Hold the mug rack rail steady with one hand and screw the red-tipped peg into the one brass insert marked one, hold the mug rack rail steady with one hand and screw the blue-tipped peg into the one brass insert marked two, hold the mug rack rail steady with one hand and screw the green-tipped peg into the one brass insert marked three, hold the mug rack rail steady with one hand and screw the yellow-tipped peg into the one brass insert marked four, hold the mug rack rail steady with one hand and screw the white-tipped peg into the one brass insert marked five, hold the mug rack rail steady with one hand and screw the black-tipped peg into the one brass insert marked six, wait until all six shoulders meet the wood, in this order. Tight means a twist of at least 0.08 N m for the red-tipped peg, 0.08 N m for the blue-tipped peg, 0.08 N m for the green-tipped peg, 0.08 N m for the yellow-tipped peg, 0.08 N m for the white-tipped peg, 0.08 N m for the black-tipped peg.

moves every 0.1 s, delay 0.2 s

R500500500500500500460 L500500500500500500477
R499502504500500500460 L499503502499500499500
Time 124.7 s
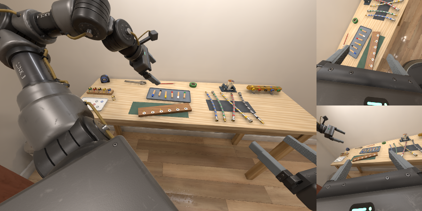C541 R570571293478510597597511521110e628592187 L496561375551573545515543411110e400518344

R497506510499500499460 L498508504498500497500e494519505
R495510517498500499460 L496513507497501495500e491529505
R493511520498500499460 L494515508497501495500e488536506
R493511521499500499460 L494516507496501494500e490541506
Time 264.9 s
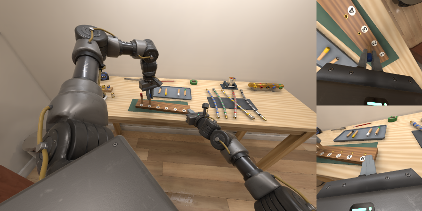C541 R544627384482533593598500519000e573597259 L485618403500600500413500451013e438531370

L500501500499476500500
L500500501500455500500
L500500501500445500500
L500501501500444500500
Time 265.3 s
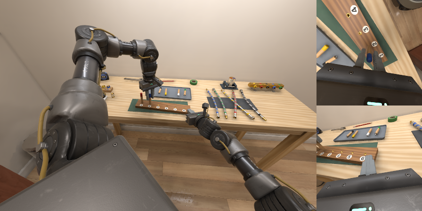C541 R544627384482533593598500519000e573597259 L485618402500600500417500445023e438532370

L500501501500444501500
L501501501500444501500
L501501500500444500500
L500501500500444500500e498502500
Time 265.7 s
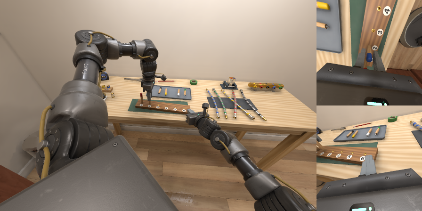C541 R544627384482533593598500519000e573597259 L485618402500600500491500400023e437535370

L500501501500444501500
L501500501500443501500
L501501501500444500500
L500501501500444500500
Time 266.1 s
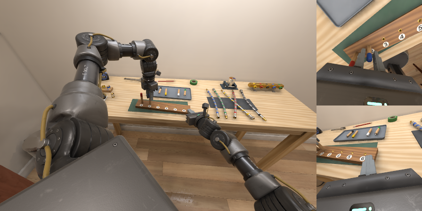C541 R544627384482533593598500519000e573597259 L485619402500600499567500426023e437536371

L500501500500444501500e499502500
L500501500500444501500e502497500
L501500501500444500500e500495499
L501500501500443500500
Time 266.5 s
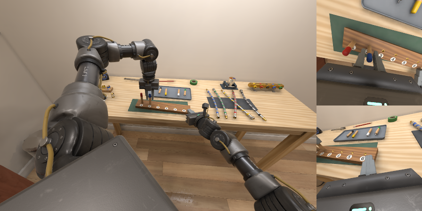C541 R544627384482533593598500519000e573598259 L485619402500600499600500500023e436539371

L500501501500443501500
L500501501500444501500e501503501
L500501501500444501500e500496499
L501500500500443500500
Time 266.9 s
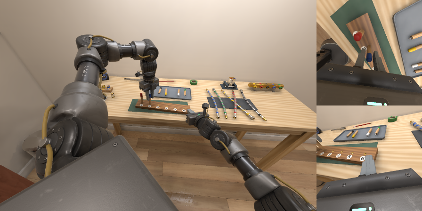C541 R544627384482533593598500519000e573598259 L485619402500600499568501574023e436538371

L501500500500444500500
L500501501500444501500e501503501
L500502501500444501500e502496500
L501501501500444500500
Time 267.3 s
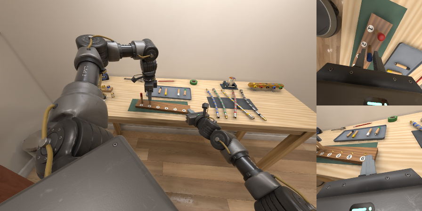C541 R544627384482533593598500519000e573597259 L485618402500600499491501600023e436538371

L500500500500444500500e500500500
L500501500500443500500
L500501501500444500500
L500501501500447501493
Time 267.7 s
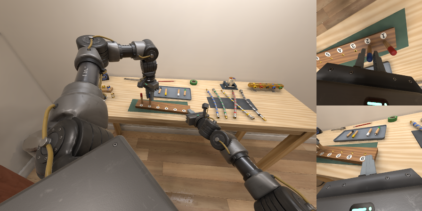C541 R544627384482533593598500519000e573598259 L485619402500600499421500561023e436538371

L501500501500466501500
L501500500500490500500e501498500
L501501501500519499494
L500501501500542499500
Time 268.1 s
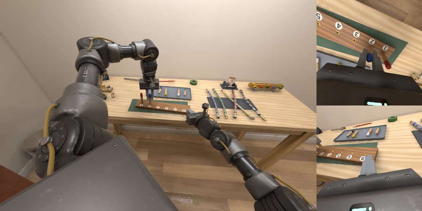C541 R544627384482533593598500519000e573598259 L485619402499600499400499495016e436540371

L500501501499552500495e501495499
L500501501499554500500
L500501501500554500495
L501501500500554500504
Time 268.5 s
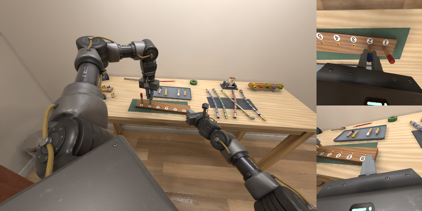C541 R544627384482533593598500519000e573597259 L485619402500600499409500542013e436538371

L501501500500554500500e501493499
L501501500499554500500
L501501500499553500500
L501501501499554499500
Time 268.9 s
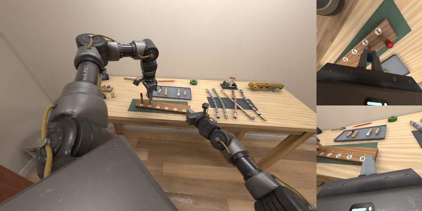C541 R544627384482533593598500519000e573597259 L485619402500600500468500595013e437537371

L501501501499554499500
L501501501500554500500e501494499
L501501501499554500500
L500501501499554500500
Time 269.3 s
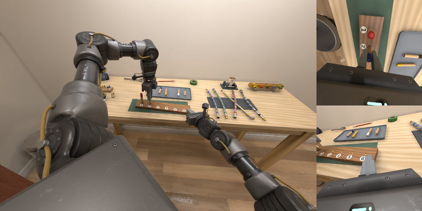C541 R544627384482533593598500519000e573598259 L485619402500600500544501590013e437536371

L500501500499554499500e500493498
L500501500499554499500
L501501500499553500500e500501500
L501501501500553500500
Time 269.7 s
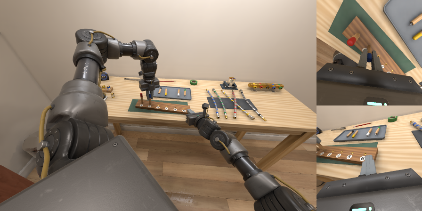C541 R544627384482533593598500519000e573598259 L485619402500600500595500530013e437533370

L501501501499554500500
L501501501499554500500
L500501501500554499500e498502500
L500501501500554499500
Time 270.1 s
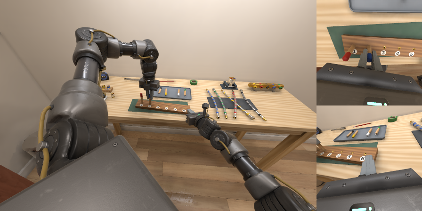C541 R544627384482533593598500519000e573598259 L485619402499600499589500454013e438533370

L500501501499554500500
L501501501499553500500e500500500
L501501501499554499500
L500501501499555499500
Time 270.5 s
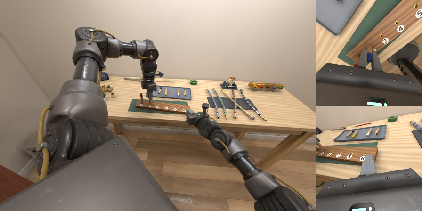C541 R544627384482533593598500519000e573597259 L485619402500600500538500407013e438532370

L500501500500554500500
L500501500500550500500
L501501500499532500500
L501501500499513500504
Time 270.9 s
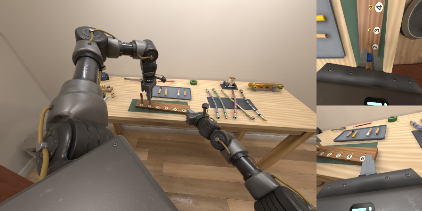C541 R544627384482533593598500519000e573597259 L485619403500600500452500412013e437532370

hold
hold
hold
hold
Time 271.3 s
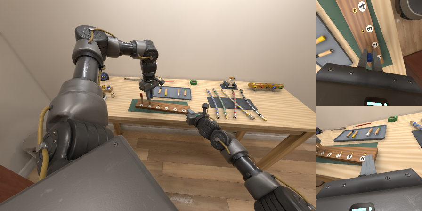C541 R544627384482533593598500519000e573598259 L485619402500600500429500429013e438531370

L501501501499500500518
hold
L500500501500500500500
hold
L500501500500488500500
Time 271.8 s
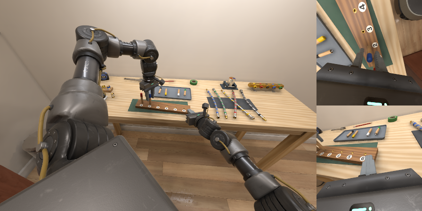C541 R544627384482533593598500519000e573597259 L485619402500600499429499429031e438531370

L501501500500466501500
L501501501500450501500
L500501501500445500500
L500501501500445500500e498503500
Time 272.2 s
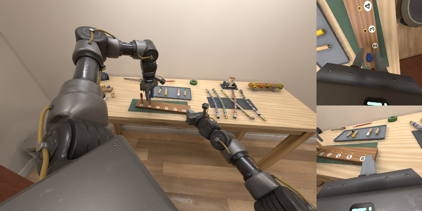C541 R544627384482533593598500519000e573598259 L485619402500600499439499421031e438532370

L500500501500445501500
L501500501500444501500
L500501501500445500500
L500501501500445500500
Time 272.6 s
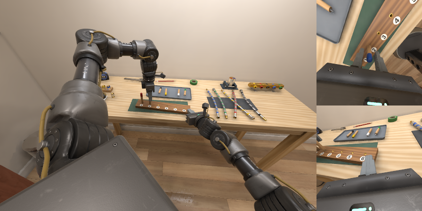C541 R544627384482533593598500519000e573597259 L485619402500600499515499401031e438534370

L500501500500445501500e501502501
L500501500500444501500
L501500501501444501500
L500501501500444501500
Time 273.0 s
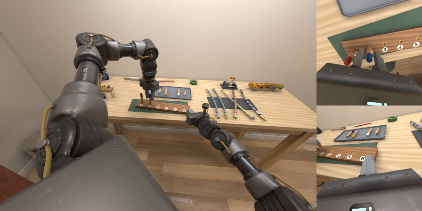C541 R544627384482533593598500519000e573597259 L485619402500600499587500451031e437536371

L501501501500445500500e499502500
L501501501500445500500
L500500500500446501500
L500501500500445501500e502497500
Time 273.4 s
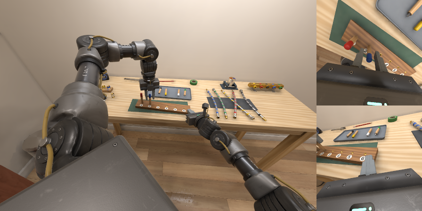C541 R544627384482533593598500519000e573598259 L485619402500600499595500531031e436538371

L501501501500445500500
L501500501500444500500
L500501500500445501500e499502500
L500501501500445501500e500495499
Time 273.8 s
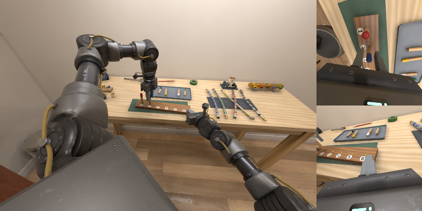C541 R544627384482533593598500519000e573597259 L485619402500600499543501590031e436538371

L501500501500445500500
L501500500500445500500e500500500
L500501500500445501500
L500501501500445501500
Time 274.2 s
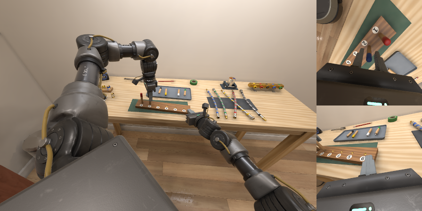C541 R544627384482533593598500519000e573598259 L485619402500600499463500593031e436538371

L500501501500445500500e499496499
L501499503500457500500
L502495506500478500500
L504492513500494500500
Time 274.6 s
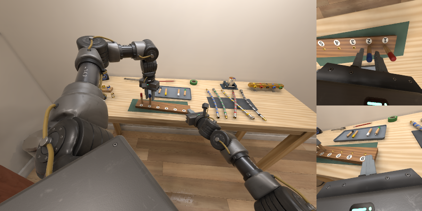C541 R544627384482533593598500519000e573597259 L485619402500600499407500537031e436538371

L507487521502500500500
L515484526504501499500
L525484529507500499500
L536488529510500499500
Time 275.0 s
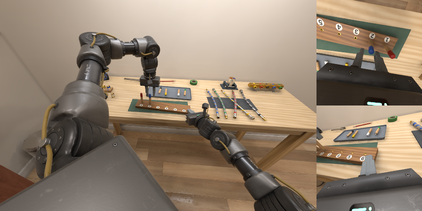C541 R544627384482533593598500519000e573598259 L487615408500600500402500519031e440536371

L545494526512500498500e535492502
L548499523513500498500e534496501
L550502522513500497500e533502501
L551505520513501497500e535506501
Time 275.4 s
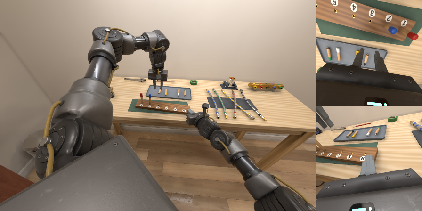C541 R544627384482533593598500519000e573598259 L501610419502599513402500519031e453532372

L551507519513501498500
L552509519514500498500
L552511518514500497500e537518498
L549514517512500497500e536525497
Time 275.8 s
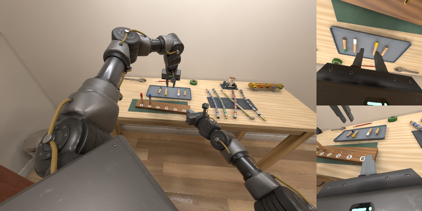C541 R544627384482533593598500519000e573598259 L522611427506595531402500519031e469534372

L543518515510500498500e536526495
L534519513508500498500e530520494
L522516509505500499500e521513494
L512510505e512510496
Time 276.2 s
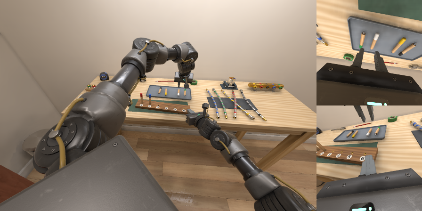C541 R544627384482533593598500519000e573598259 L542616433509588546402500519031e486543370

Le505506499
L501502502
hold
hold
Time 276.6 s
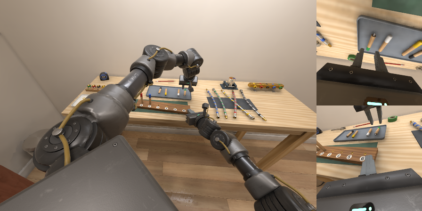C541 R544627384482533593598500519000e573598259 L549621436509586550402500519031e493547368

L500506502501502500500
L501511505
L501518508500503500500
L502521509500504500500
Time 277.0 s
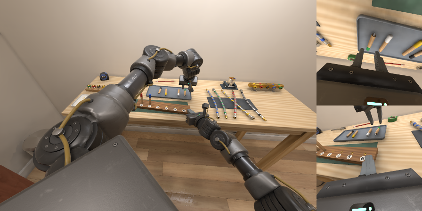C541 R544627384482533593598500519000e573598259 L549621436510586551402500520031e493548369

L501519507
L501515505500502500500
L501510503
L501506502
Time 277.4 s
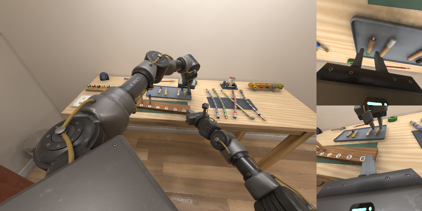C541 R544627384482533593598500519000e573598259 L549629439512585551403500524031e494553368

L501503501
hold
hold
L500501501500500500493
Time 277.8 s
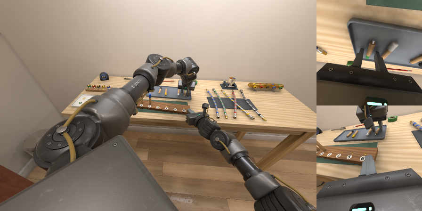C541 R544627384482533593598500519000e573598259 L549632440513586550403500525031e495555368

hold
hold
hold
L501501500500500500493
hold
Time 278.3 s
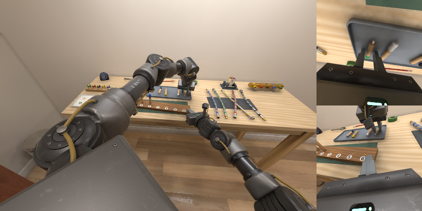C541 R544627384482533593598500519000e573598259 L549632440513585550403500525024e495555368

L500500500500500500494
hold
L500499500
L499491494
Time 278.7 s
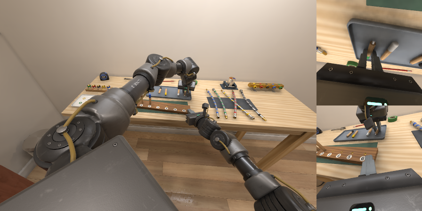C541 R544627384482533593598500519000e573598259 L549632440513585551403500525013e495555368

L497482487500500500497e483480505
L495479480
L495483477500503502500
L497491485502518511500
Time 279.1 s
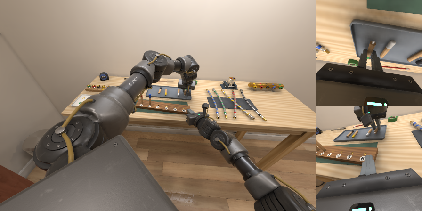C541 R544627384482533593598500519000e573598259 L549628437513585551403500525013e491551369

L499498495504535521500
L500502500505543526500
L501501501506545527500e502497499
L500501501506546527500
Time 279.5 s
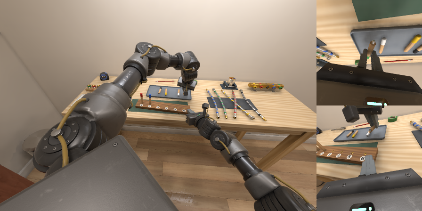C541 R544627384482533593598500519000e573598259 L547623430513585551414484549013e486545371

L500501501506545527500e501501500
L501501501506545527500
L500501501506545527500e499502500
L500500501507546527500
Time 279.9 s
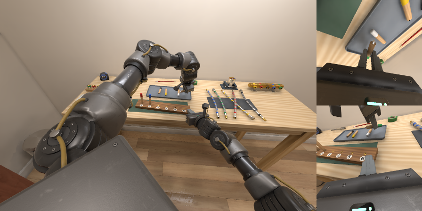C541 R544627384482533593598500519000e573598259 L547623430513586550474454585013e487544370

L500501501507545527500e498501500
L501501501506545527500
L500501501506545527500e499500500
L501500501506545526500e497503501
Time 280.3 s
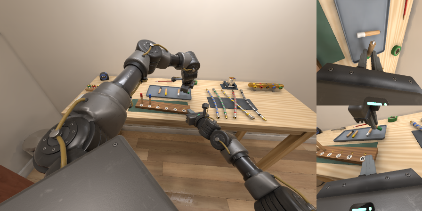C541 R544627384482533593598500519000e573598259 L547623430513585551549450571013e487543370

L500501500506546527500e498503501
L500501501506546527500
L500501501506542525500e500499500
L501503501504527516500
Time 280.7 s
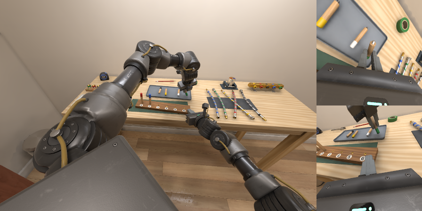C541 R544627384482533593598500519000e573598259 L547623430513586550596476517013e486544370

L500507502
L501510504
L502511507500500500500
L503511510
